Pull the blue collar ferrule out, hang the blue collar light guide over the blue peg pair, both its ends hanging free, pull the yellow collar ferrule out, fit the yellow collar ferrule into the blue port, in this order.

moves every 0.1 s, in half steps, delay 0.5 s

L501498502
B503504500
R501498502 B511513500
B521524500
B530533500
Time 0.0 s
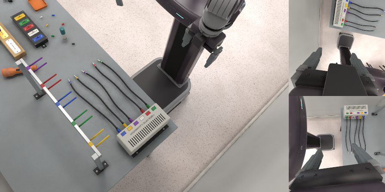C566 R499688439527590467436491424094e517582486 L558669365500600500432500573094e587579418

B535539500
L499504488 B537542500
B534539499
B527531499
B519521500
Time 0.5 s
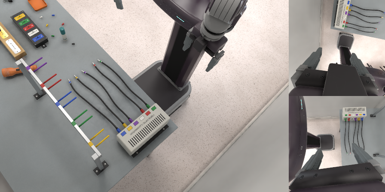C566 R499688429527590466436490424094e517582473 L559669355500600499432501573094e587579405

B509510500
hold
hold
hold
hold
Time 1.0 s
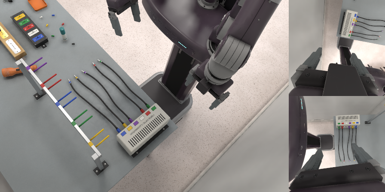C566 R500688401527591467436491424094e518582449 L559670327500600501432500573094e588579382

hold
hold
hold
hold
R494504502500500500460 L495506505499496502460
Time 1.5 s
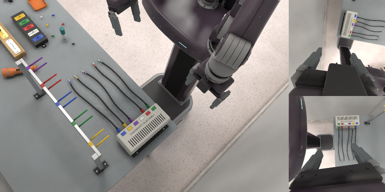C566 R500688403527590466436491424094e518582448 L559669329500600500432500573094e587579380

R489512497500500500460 L487516506499490502460
R478522489500500500460 L475532507499482504460
R466534483500500500466 L463548510498474509469
R452546478501502502500 L456558514498470509500
R441554475 L454562515499466511500
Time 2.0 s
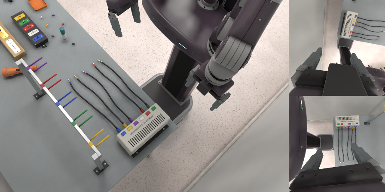C566 R499689402527590467436491424083e517583448 L559670328500600500431500572086e587579380

R436562472 L452564515497464511500
R434564471501500502500 L452564515497464511500
R434564471501500504500 L452564515497466513500
R434564471 L455562517497466513500
R436562472499502504500 L457562516495464512500
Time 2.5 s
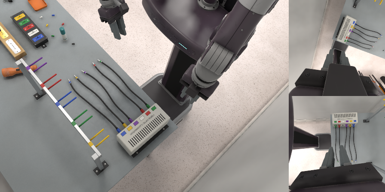C566 R489699397526591467436491424021e502589438 L549683331494600498416496554025e582580374

R441558475 L457562516495464512500
R450548479 L455564517497464513500
R460538482501502502500 L453564517497466513500
R471524487 L455562517497466513500
R484514494 L452560515497464513500
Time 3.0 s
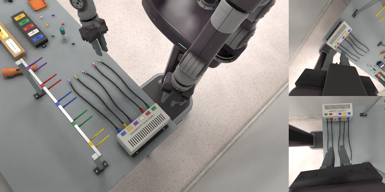C566 R471717388526591468436492424021e483604426 L536701334486599491403489524025e569585365

R496504499 L452558515497464513500
R500500500 L455560517495466512500
L455562517495466512500
L454562515497466513500
L456562514497466513500
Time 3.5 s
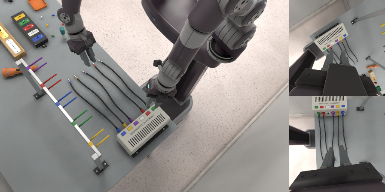C566 R461727384525592469435492424021e474614422 L523719337481597483403479491025e551597359

L458562512497466511500
L461562509497466511500
L462566506497466513500
L465570500497470511500
L469572492498476509500
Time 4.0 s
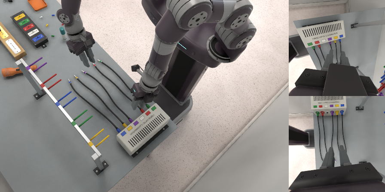C566 R460727383525592468435491424021e474614422 L510737341478594473413469461025e533615362

L473576485500486506500
L478576479
L488556480
L496532487
L498512494
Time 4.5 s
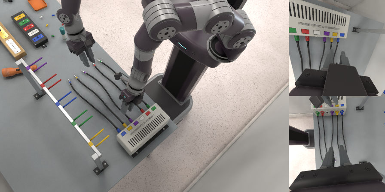C566 R460727384524592468435491424021e474614422 L500756341480591465431461439025e521635365

hold
L502500499
hold
hold
hold
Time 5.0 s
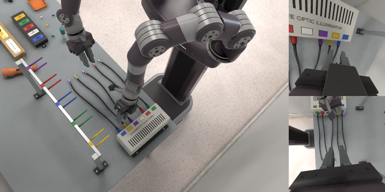C566 R460727383525592468435491424021e474614422 L496769337479591464433460438025e518648362

R504496501
L504496501
hold
R504498499
hold
hold
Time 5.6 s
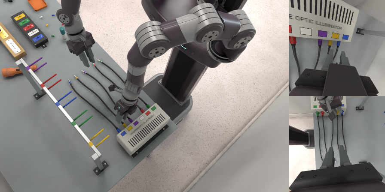C566 R461727384525592468435491424021e475614422 L496769337479591464433460438025e518648362

L500508494
L499518488
L496532478
L492542471
L492546473
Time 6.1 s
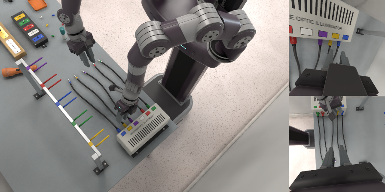C566 R461727383525592468435491424021e475614422 L496769337479591464433460438025e518648362

L492542479
L494532487
L498524492
L499510496
L499502498
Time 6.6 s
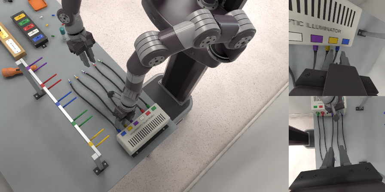C566 R461727383525592468435491424021e475614422 L494778331479591464432460438025e518658357

hold
hold
L502498501498500501475
hold
L504498501
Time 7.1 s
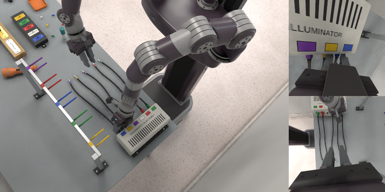C566 R461727383525592468435491424021e475614422 L493784329479591464433460438025e519664356

hold
hold
hold
R500508500501500502500 L496498509
R493522498 L486498518
R484546494499500502500 L477498529
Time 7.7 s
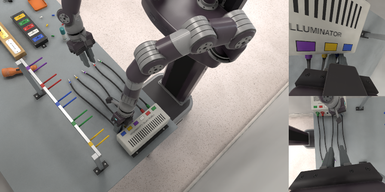C566 R461727383525592468435491424021e475614422 L493784329479591464432459438014e519664356

R475566492 L469498538
R469580492499502504500 L467502538
R466588491498502507500 L469510531
R468590488 L475526513
R471594485 L482538501
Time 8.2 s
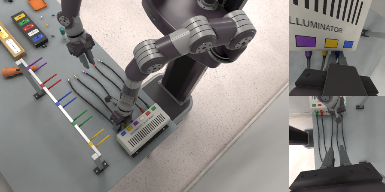C566 R459733382524592468435491424021e472619420 L490784331479591463433459438014e517665359

R473594485499500504500 L486534496
R475590486 L491524496501500502500
R478584488 L496512499
R482576488 L500502500
R487554491
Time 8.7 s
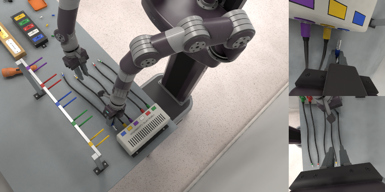C566 R450757379522592468435489425021e463642416 L482790337479591463432460438014e515672365

R494532493 L504498499500500500510
R497512497 L504498499500500500506
hold
hold
R504498499
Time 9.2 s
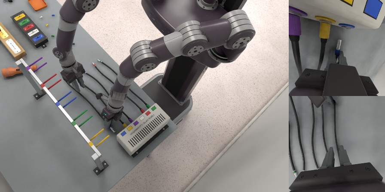C566 R444779376521592468436488424021e461665414 L480793337479591464433460438014e515676365

hold
hold
hold
R509506493501502498500 L508488506
R519516486505504495500 L511470511
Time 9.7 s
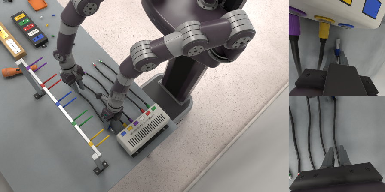C566 R443781375520592467435487425021e461667414 L480793337479591464433459438019e515676365

R532528474510504491500 L514444521
R539536470514506490500 L523424529
R534538474510506493500 L535412530
R524534481 L553416525
R515528487 L572444507
R510524493500500500500 L584472489
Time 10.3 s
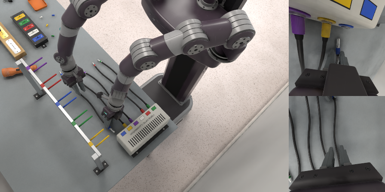C566 R446784373523592469434491426021e463672411 L481789339479591464433460438020e514669367

R505514496 L570488484
L545494489
L521496494
L508498498
L502500501500500500500
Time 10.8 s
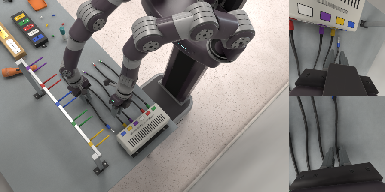C566 R452793368526593475431500427021e467683408 L494770344478591464433459438020e517649367

R502498499498500501480 L502500501
hold
hold
hold
hold
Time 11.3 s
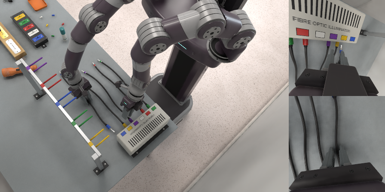C566 R453794367526593475431500427020e468684408 L502769342479591464433460438020e519648365

hold
R502486499
R502470499
R506448498
R510430497500500500500
R514414490497502503500
R520404482492502508500
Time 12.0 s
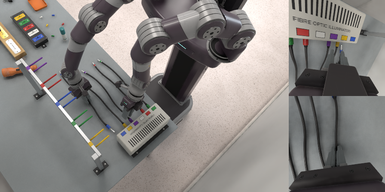C566 R453794367526593474431499427007e467682408 L502770342479591464433460438020e519648365

R523398477491502511500
R523396473491504511500
R525396472490504509500
R525396472488504510500
R521396471489502511500
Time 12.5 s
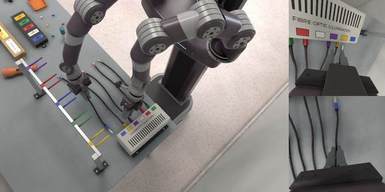C566 R454777365523593471430495428007e467660405 L502770342479591464433460438020e519648365

R515396471491502511500
R507394473493502506500
R499392473
R486394473498500501500
R475404472
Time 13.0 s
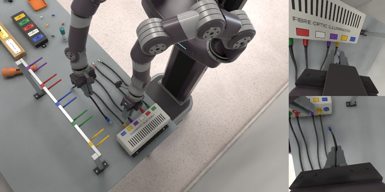C566 R460749358511591461429480432007e477633406 L502770342479591464433460438020e519649365

R463424465
R455454459
R450482454
R450502454
R464518469
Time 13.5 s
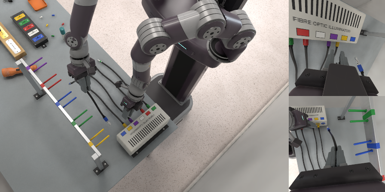C566 R459721350507590456429473435007e484614409 L502770342479591464433460438020e519649365

R481524483
R493524491
R501522498
R504512501
R502504501500500500512
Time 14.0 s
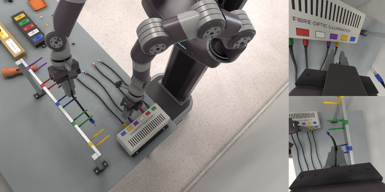C566 R447714339507590457429474434007e479621405 L502770342479591464433460438020e519648365

R502500501
hold
hold
hold
hold
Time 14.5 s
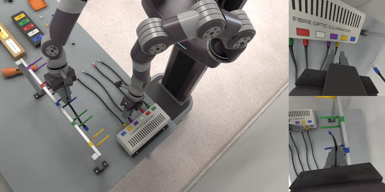C566 R445720337507590456429473435007e477625403 L502769342479591464433460438020e519648365

hold
hold
hold
hold
hold
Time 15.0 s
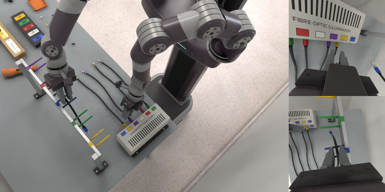C566 R445720337507590456429474434019e477625403 L502770342479591464433460438020e519648365

hold
hold
R502490506 L501506496500500500505
R503478512 L501516489
R503464520 L500532484
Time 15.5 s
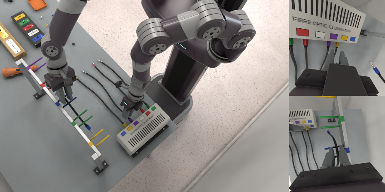C566 R445720337507590456429474434019e477625403 L502770342479591464433460438020e519648365

R511454530 L496542478
R531460543 L494544479
R550470552 L493540483
R556478553 L495532489
R555484549 L496522493
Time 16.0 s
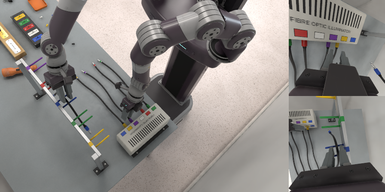C566 R445717339507590456429473435019e478621405 L502772340479591464433460438025e519653363

R541490534 L499510496
R525494522
R513498511
hold
hold
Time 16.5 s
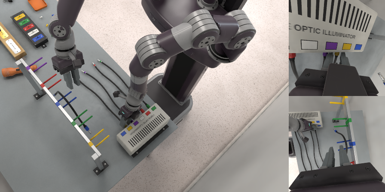C566 R454708351506589456429473435019e485607414 L500784335479591464433460438025e519663360

L502498499500500500475
hold
L502498501
hold
hold
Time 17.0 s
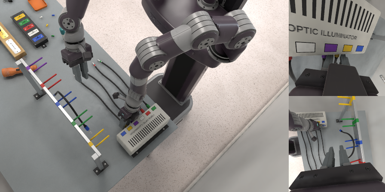C566 R459708355507590456429474434019e487605415 L500784335479591464433460438025e519664360

hold
L494498510
L485498521
L476498532
L471498537
L472498535
L478498525
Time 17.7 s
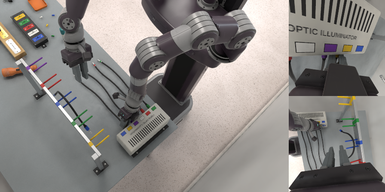C566 R459708355507590456429474434019e487605415 L499784335479591464433460438014e519664360

L481498505
R504498499 L482498488
L481498476
L479498471
L482498474
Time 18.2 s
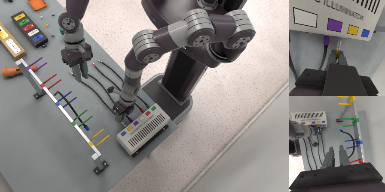C566 R459708355507590456429474434019e487605415 L492784343479591464433460438014e516664368

L490498480
L498496486
L507498490
L510498491
L512498490
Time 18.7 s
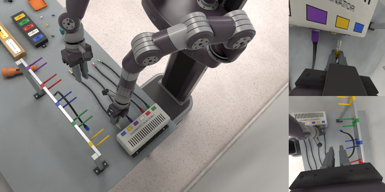C566 R459708355507590456429474434019e487605415 L487785337479591464433460438014e516665364

L510498491
L509498493
L509498495
hold
hold
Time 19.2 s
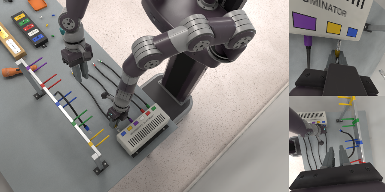C566 R459708355507590456429474434019e487605415 L488785334479591464433460438014e517666361

L502498501
hold
L507498496
L513498488
L518498482
